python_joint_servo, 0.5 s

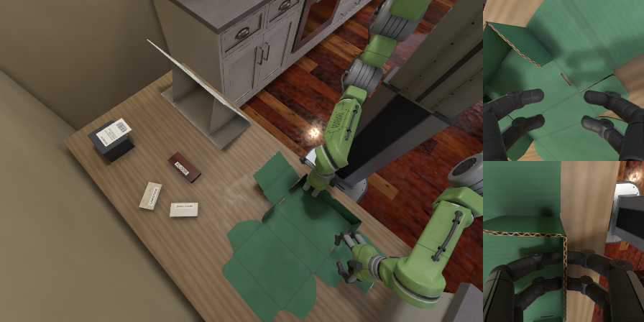R joints -16 -23 43 74 49 -118 -121, 380 -70 837, -8 14 -99, -100 3 8, 0, tips 18 -8 130, 18 6 130, -18 6 130, -18 -9 130. L joints -1 2 45 45 56 -117 -92, 523 117 876, -7 -28 -96, 68 68 -25, 46, tips 18 31 130, 18 -31 131, -18 -32 131, -18 31 130. Torso joints 814. Base. Camera 767 -116 1625, -31 -27 -91, -69 73 2
right.servo_j([-0.284, -0.409, 0.754, 1.299, 0.852, -2.063, -2.117])
right.gripper.move(0.000)
right.move_thumb(0.018, -0.008, 0.130)
right.move_index(0.018, 0.006, 0.130)
right.move_middle(-0.018, 0.006, 0.130)
right.move_ring(-0.018, -0.009, 0.130)
left.servo_j([-0.025, 0.036, 0.784, 0.785, 0.974, -2.051, -1.605])
left.gripper.move(0.046)
left.move_thumb(0.018, 0.031, 0.130)
left.move_index(0.018, -0.031, 0.131)
left.move_middle(-0.018, -0.032, 0.131)
left.move_ring(-0.018, 0.031, 0.130)
torso.move(0.814)
base.move(0.000, 0.000, 0.000)

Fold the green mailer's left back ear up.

right.servo_j([-0.284, -0.403, 0.752, 1.291, 0.855, -2.066, -2.118])
right.move_thumb(0.018, 0.009, 0.117)
right.move_index(0.018, -0.020, 0.109)
right.move_middle(-0.018, -0.019, 0.109)
right.move_ring(-0.018, 0.017, 0.110)
left.servo_j([0.053, 0.128, 0.772, 0.666, 1.002, -2.000, -1.348])
left.gripper.move(0.047)
left.move_middle(-0.018, -0.031, 0.131)
